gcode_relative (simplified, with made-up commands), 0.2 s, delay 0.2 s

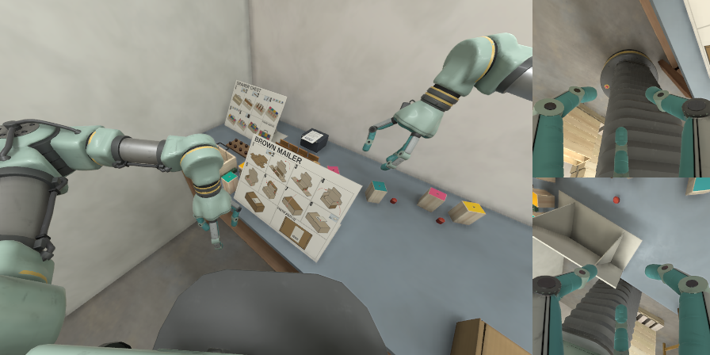R 510 -295 325, -5 34 -94, -67 -71 -22, 72, tips 0 -44 146, 38 22 147, -38 22 146. L 348 146 171, -17 -3 -99, 68 -73 -9, 72, tips 0 44 146, 38 -22 147, -38 -22 146. Base. Head 3 45. Camera 107 2 631, 71 4 -71, 5 -100 0

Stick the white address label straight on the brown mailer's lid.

T1 G91 G1 X0.0 Y0.0 Z0.0 A0.0 B0.0 C0.0 S71.9
T2 G91 G1 X0.0 Y0.0 Z0.0 A0.0 B0.0 C0.0 S72.1
M100 (base) 36.1 14.5 6.7
